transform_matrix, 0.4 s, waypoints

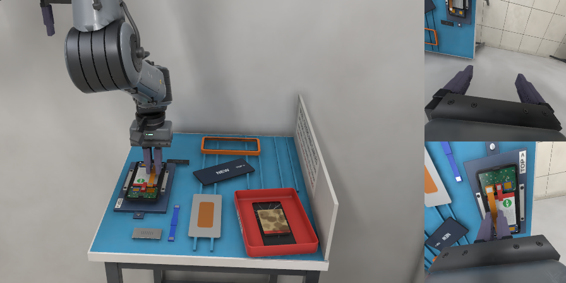R 189 -297 56, 0 0 -100, 0 100 0, 13. L 387 -65 340, 0 0 -100, 0 100 0, 94. Base. Camera -737 -472 655, 87 3 -49, 4 -100 2
right matrix: -1.000 0.000 0.004 0.189 0.000 1.000 -0.001 -0.297 -0.004 -0.001 -1.000 0.056; gripper: 0.013
left matrix: -1.000 0.000 0.000 0.387 0.000 1.000 0.000 -0.065 0.000 0.000 -1.000 0.340; gripper: 0.094
base: 0.000 0.000 0.000

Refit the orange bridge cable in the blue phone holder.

right matrix: -1.000 -0.001 0.005 0.190 -0.001 1.000 -0.001 -0.297 -0.005 -0.001 -1.000 0.050; gripper: 0.008
left matrix: -1.000 0.000 0.000 0.387 0.000 1.000 0.000 -0.065 0.000 0.000 -1.000 0.339
